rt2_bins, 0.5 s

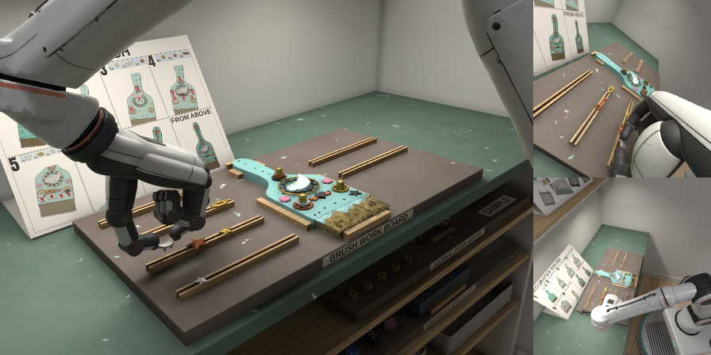R 583 -118 851, 0 0 -100, -39 -92 0, 6, tips 25 47 155, 26 85 157, 9 64 89, -14 61 79, -31 60 72. Base. Camera 183 320 1205, 44 -80 -41, -89 -46 -4

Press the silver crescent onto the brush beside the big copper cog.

0 79 65 133 129 129 126 255 128 130 127 128 126 127 128 128 128 128 128 128 128 128 128 128 128 128
